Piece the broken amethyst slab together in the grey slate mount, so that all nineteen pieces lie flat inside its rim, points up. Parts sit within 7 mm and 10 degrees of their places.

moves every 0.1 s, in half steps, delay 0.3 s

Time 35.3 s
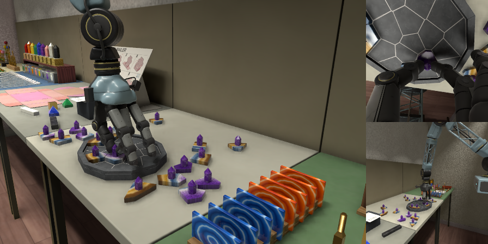C517 R457564418504600498580496440010t500483675i530595677m500516677r470595677e403392413

R500500500t500499500m500499500
Rm500501500
Rt500499500
R500500500m500501500
Rt500499500
R500498500t500495500i500502499m500504500r500502499
R500494500t500488500i500516491m500510500r500516491
R499484502i500519489m500510500r500517491
R494472503i500519488m500506500r500516490
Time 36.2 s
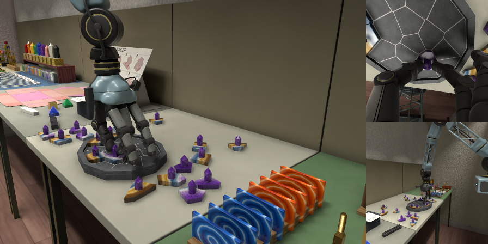C517 R457564418504600498580496440014t500481675i530595677m500519678r470595677e403392413

R479450514500502500500i500515489r500516489
R460436529500504500500i500512491r500513490e418464509
R437442548498506499500r500510492e402468519
R417460565497506501500i500504496e400478522
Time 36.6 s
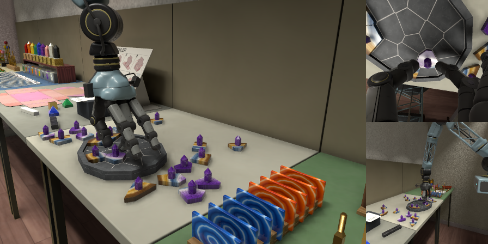C517 R456561419504600498580496440034t500471676i530612667m500528678r470611668e401390413

R404482576499506502500e402492528
R394494582500508500500i500501499
R391498583500508500500i500503497
R390500585500508500500i500503497
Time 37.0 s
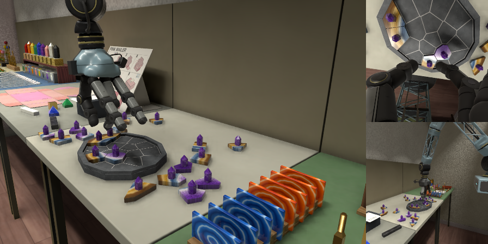C517 R444550428504600498577496437035t500470676i530624658m500528678r470623658e382382415

R393500584500508500500i500505496
R393500584500508500500i500503497
R395506581502508501500
R400518574502508501500i500504496
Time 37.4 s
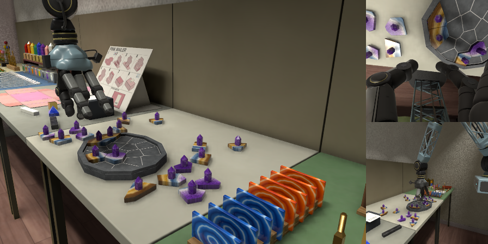C517 R424549443503600497574496433035t500470676i530621660m500528678r470624657e361383421

R418536563502506501500i500503497
R436550550502504501500
R463546532502504501500
R481530515i500503497
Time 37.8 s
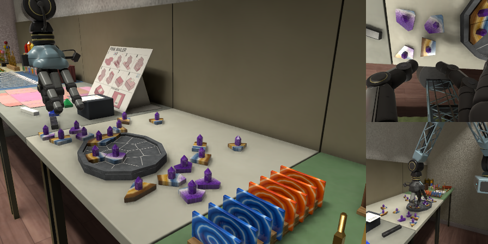C517 R399550463503600497569496427035t500470676i530620661m500528678r470624657e342387425

R494514503
Ri500503497
Ri500503497
Ri500503497
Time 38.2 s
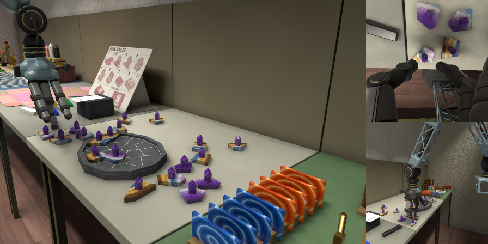C517 R389559470503600497567496425035t500470676i530619662m500528678r470624657e336395431

Ri500503497
Ri500504496
R500506500t500503500i500509492m500497500
R498518499499500502500t500504500i500509492m500496500
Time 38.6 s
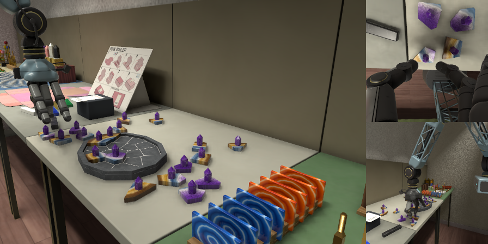C517 R389560470503600498567496426035t500470676i530616664m500528678r470624657e337395431

R498528499t500504500m500496500
R498536499t500504500m500496500e501526519
R498534499t500504500m500496500e500526518
R498524499t500504500m500496500e504518513
R500514500t500504500m500496500e505508507
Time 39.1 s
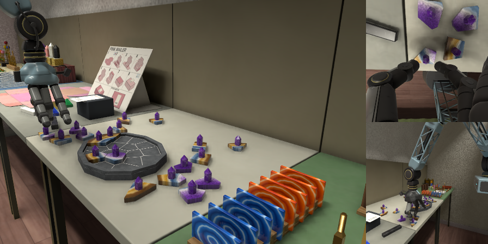C517 R388563470502600497567496426029t500473675i530619662m500525678r470624657e338397433

Rt500504500m500496500e504504502
Rt500504500m500496500
Rt500504500m500496500
Rt500504500m500496500
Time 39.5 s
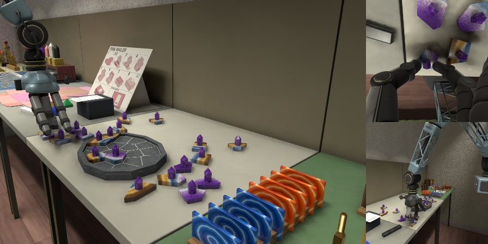C517 R388569470502600497567496426022t500476675i530620661m500521678r470624657e338401436

Rt500501500m500495500
R501494498t500504498i500504496m500493497r500499500
R503482499t500509496i500501500m500485493r500496504
R510462494500492500500t500514494i500496503m500479490r500492507
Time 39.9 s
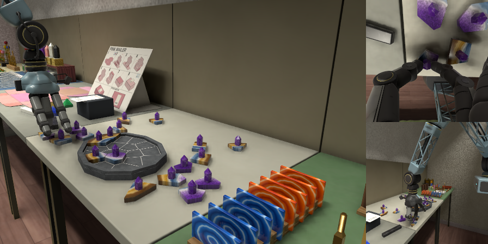C517 R388569470502600497567497426013t500481676i530620661m500517678r470624657e339401436

R524438483500482500500i500494505m500481491r500492507
R543426469500466500500i500492506m500480491r500491507
R567428454498450499500i500492506r500493505
R581446445497440501500i500493505r500495503
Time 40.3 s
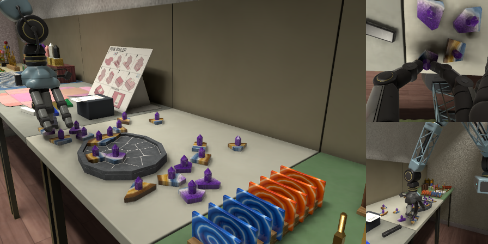C517 R389563470502600497570496428010t500482675i530617663m500515677r470618663e338398434

R583470444499438502500
R581486443500438500500r500496502
R578494446500440500500r500494504
R572498448499444502500r500493504
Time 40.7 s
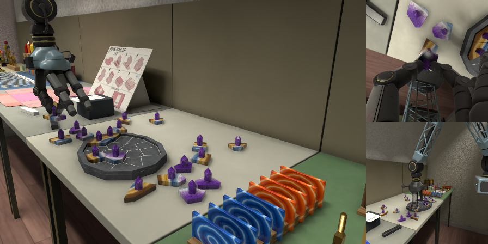C517 R404550460503600498591496459010t500482675i530609670m500515677r470609669e349385423

R572500452500446500500
R572500452500446500500
R571500451500446500500r500498501
R571500451500448500500r500497501
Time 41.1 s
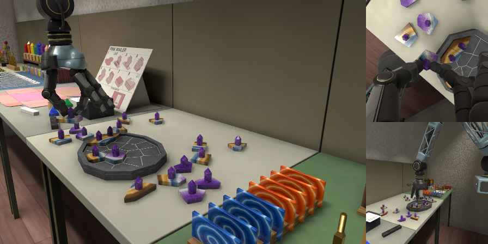C517 R420549449503600500600497501010t500482675i530607671m500515677r470603673e370380415

R570500453500448500500
R570500453500446500500
R571500451500446500500r500497501
R571500451500446500500
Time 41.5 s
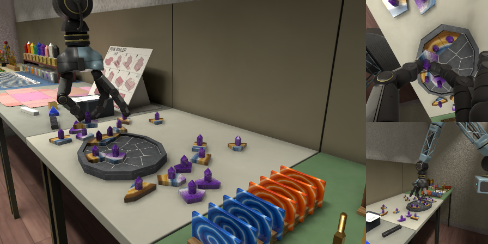C517 R434549440503600502593496536010t500482675i530607671m500515677r470600674e388378407

R571500451500444500500
R571500451502444501500
R568500452502438501500
R566500455500430500500e563508440
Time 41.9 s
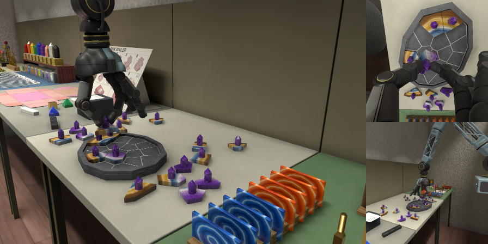C517 R451549428503600503568496573010t500482675i530607671m500515677r470596676e405378396

R552504466500426500500e556512448
R533514476500424500500e552518453
R518528487500432500500e549526467
R507544495503446499500e545534487
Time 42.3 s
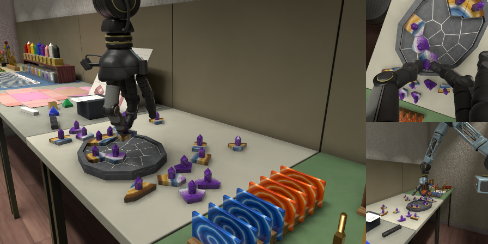C517 R464549420501600505532496595010t500482675i530607671m500515677r470595676e419379382

R500548500503462499500e536534501
R497538501500478500500e525528504
R498520499
R500508500500498500500
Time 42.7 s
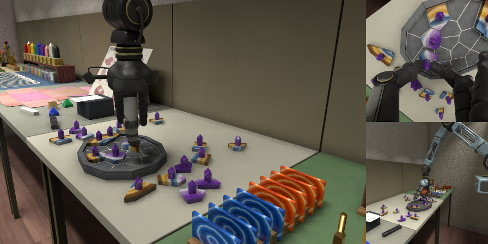C517 R468557416498600505480495598010t500482675i530607671m500515677r470595676e430385375

hold
hold
R498498499
hold
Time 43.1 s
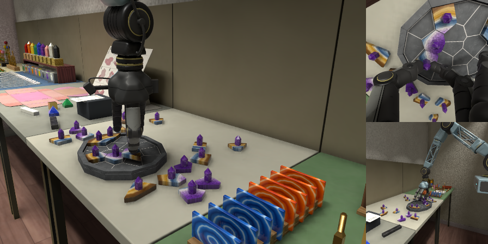C517 R468561416498600505473495596010t500482675i530607671m500515677r470595676e434389376

hold
R503502499501498498500
R503506499501496498500
R503508499
R501508498
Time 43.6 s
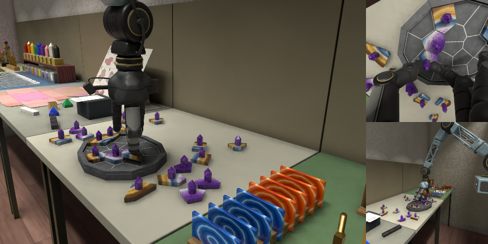C517 R468561416498600505473495596010t500482675i530607671m500515677r470595676e434389376

R500508500
R500508500
R500508500
R500508500
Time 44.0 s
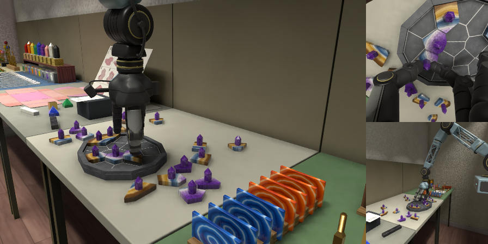C517 R469562416498600505471495596010t500482675i530607671m500515677r470595676e435390376

hold
hold
hold
Rt500510497m500485494
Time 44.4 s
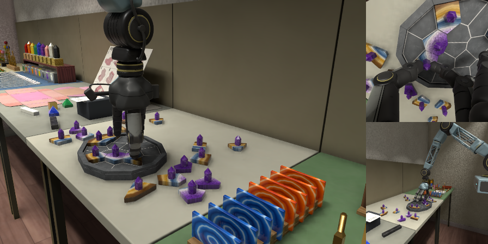C517 R469564416498600505471495596010t500482675i530607671m500515677r470595676e436391377

R500498500t500503499m500495498
Rt500499500m500501500
hold
Rt500499500
Rt500499500m500500499
R498496499t500497500m500502500
R500494500t500492500i500506496m500508500r500510495
R505486503t500490500i500509493m500511500r500517491
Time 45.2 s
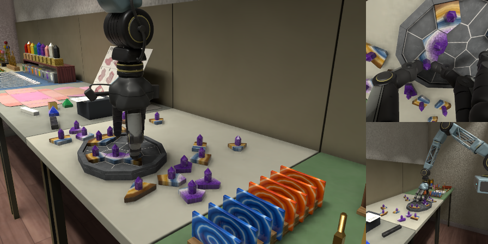C517 R469564416499600505471495596014t500480675i530607671m500517678r470595676e436391377

R515480506498502499500t500493500i500512491m500509500r500517490
R535484516498508499500i500509493r500516489
R558492528500512500500t500498500r500514490
R585498540500518500500i500505496r500511492
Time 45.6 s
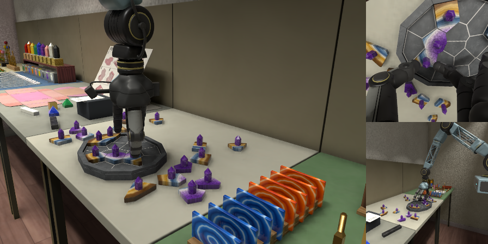C517 R469563416499600505471495596026t500474675i530612668m500523678r470604672e435390376

R606500548500522500500i500505495
R617500557500524500500r500502498
R621502558500524500500i500504496r500501499
R623502558501524498500r500503497
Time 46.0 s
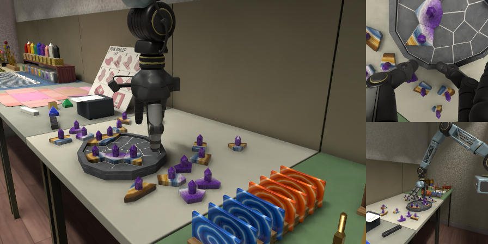C517 R481560422499600504480495598035t500470675i530620661m500528678r470622659e437393377

R623500558501526498500
R618500555501524498500
R612500554501522498500
R600502550502520496500i500505496
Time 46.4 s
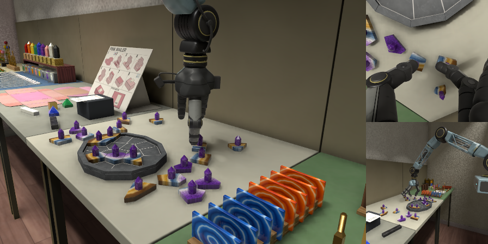C517 R509560435499600504500496600035t500470676i530620661m500528678r470622659e445407383

R588500544502518496500
R563500531501514498500
R540500519501508498500i500501499
R520502510
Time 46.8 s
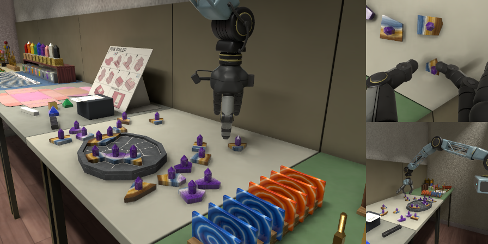C517 R532560446500600504516496599035t500470676i530623659m500528678r470622659e452426389

R507500504
hold
hold
R498510499t500502500m500498500r500502498
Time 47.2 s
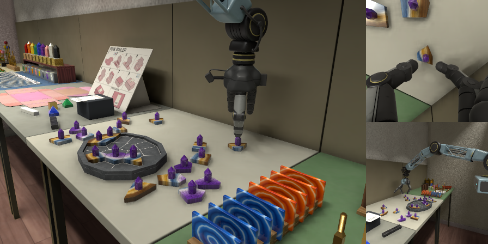C517 R540560450500600505521496598035t500470676i530625657m500528678r470622659e454437391

R499520497500502500500t500504500m500496500
R499530497
R500530500t500504500m500496500r500503497
R498524499t500504500m500496500
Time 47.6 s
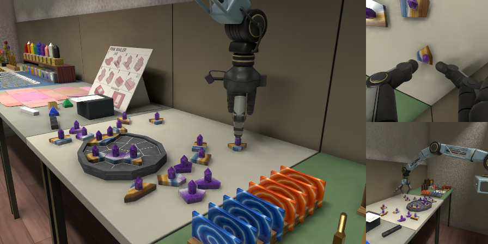C517 R540562450500600505521495598034t500470675i530625657m500527678r470622659e454437391

R498518499t500504500m500496500
Rt500504500m500496500
Rt500504500m500496500
Rt500504500m500496500
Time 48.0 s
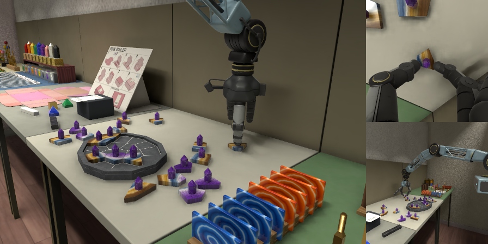C517 R540567450500600505522495597024t500475675i530625657m500523678r470621660e455441392

R500500500t500504500m500496500
Rt500504500m500496500
R500498500t500504500m500496500
R498488499t500502499i500499501m500496498r500503497
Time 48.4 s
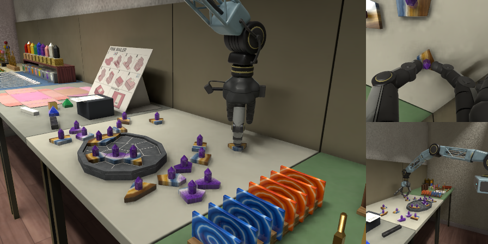C517 R540568450500600505522495597015t500479675i530625657m500518678r470621660e455441392

R496476500500498500500t500507497i500496504m500488495r500500499
R482454495501490498500t500512495i500493506m500480491r500496503
R463436492500480500500i500491507m500480491r500494505
R438430486500468500500t500513495i500490508m500480491r500494504
